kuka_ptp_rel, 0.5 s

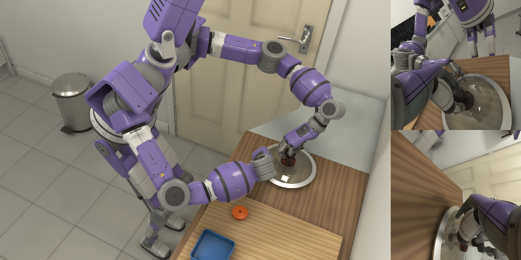R joints 72 24 -58 88 -89 65 72, 481 59 32, 40 46 -80, -75 66 0, 26, tips 12 19 124, 14 76 125, 6 43 73, -10 40 65. L joints 109 24 -95 53 125 -91 -109, 534 117 85, 0 0 -100, 71 71 0, 44, tips 15 -17 125, 24 -75 126, 6 -76 125, -10 -41 66. Torso joints 430. Base. Camera 637 -804 1098, -33 61 -72, 88 47 0

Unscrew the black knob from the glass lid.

R: GRIP(25.5)
L: GRIP(19.8)
L: SET_thumb({thumb_x 0.8, thumb_y -14.0, thumb_z -3.0})
L: SET_index({index_x -0.7, index_y 7.8, index_z -1.7})
L: SET_middle({middle_x 0.0, middle_y 7.2, middle_z -2.1})
L: SET_ring({ring_x 0.0, ring_y -0.8, ring_z -2.1})
